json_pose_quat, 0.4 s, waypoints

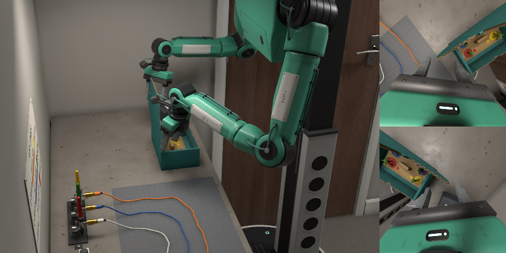R 405 -343 974, 21 18 -96, 65 -76 0, 62. L 432 5 975, 18 -21 -96, -76 -65 0, 60. Base. Camera 824 1594 1966, -24 -84 -49, -96 28 1
{"right": {"position": [0.405, -0.343, 0.974], "rotation": [0.048, -0.928, -0.345, -0.132], "gripper": 0.062}, "left": {"position": [0.432, 0.005, 0.975], "rotation": [0.058, 0.901, -0.412, 0.125], "gripper": 0.060}, "base": [0.000, 0.000, 0.000]}

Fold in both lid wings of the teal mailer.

{"right": {"position": [0.427, -0.325, 0.974], "rotation": [0.050, -0.926, -0.351, -0.132], "gripper": 0.029}, "left": {"position": [0.449, -0.010, 0.974], "rotation": [0.058, 0.904, -0.406, 0.122], "gripper": 0.029}}
